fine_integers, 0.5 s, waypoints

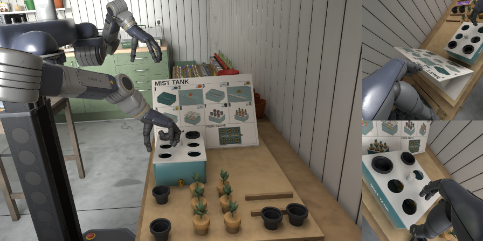R 381 -173 154, 0 0 -100, 90 44 0, 64, tips 15 8 125, 24 86 125, 7 86 125, -10 41 66, -21 39 59. L 300 225 361, 0 0 -100, -92 40 0, 96, tips 15 12 123, 21 -106 124, 4 -106 125, -13 -107 122, -28 -104 102. Base. Camera 477 -1002 560, -3 93 -37, 100 1 -6
38143,-17341,15436,-16640,-26603,-22,6369,1469,763,12452,2384,8624,12537,656,8641,12488,-991,4055,6565,-2104,3918,5925,29996,22513,36070,17254,-26220,10,9600,1505,1200,12308,2110,-10568,12423,401,-10621,12529,-1253,-10690,12154,-2814,-10438,10222,0,0,0

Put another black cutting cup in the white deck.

37799,-26872,10631,-16669,-26607,28,6398,1471,740,12450,2385,8558,12538,658,8621,12485,-996,4059,6551,-2099,3970,5863,29973,22573,36060,17249,-26210,10,9600,1505,1200,12308,2110,-10567,12423,401,-10621,12530,-1254,-10690,12154,-2815,-10437,10222,2,0,0
